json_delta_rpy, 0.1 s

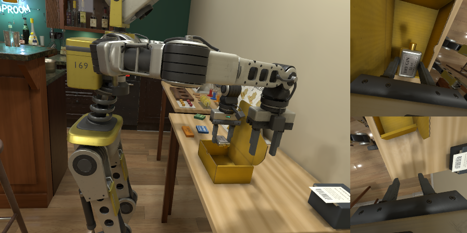R 498 -313 196, 0 0 -100, 99 11 0, 50. L 456 -36 100, -1 0 -100, -99 -10 1, 50. Base. Camera 200 -931 480, 7 95 -32, 99 -4 11

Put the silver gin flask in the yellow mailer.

{"left": {"position": {"x": 0.0, "y": -0.8, "z": 0.2}, "grip": 0.36}}
